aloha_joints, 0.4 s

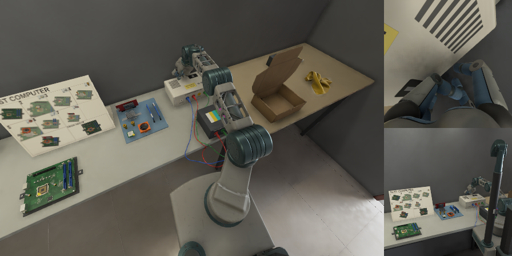R joints 39 -44 68 36 -4 43 -2, 871 -34 99, 54 9 -83, 82 14 55, 0, tips 0 26 123, 31 0 158, 0 26 162, -31 0 158. Torso joints 570. Base. Camera 9 143 730, 54 -16 -83, -28 -96 0
[0.685, -0.764, 1.180, 0.623, -0.064, 0.756, -0.029, 0.00, 0.000, 0.026, 0.123, 0.031, 0.000, 0.158, 0.000, 0.026, 0.162, -0.031, 0.000, 0.158, 0.570, 0.000, 0.000, 0.000]

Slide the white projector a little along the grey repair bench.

[0.668, -0.739, 1.192, 0.615, -0.073, 0.760, -0.027, 0.00, 0.000, 0.028, 0.121, 0.031, 0.000, 0.158, 0.000, 0.011, 0.158, -0.030, 0.000, 0.158, 0.570, 0.000, 0.000, 0.000]
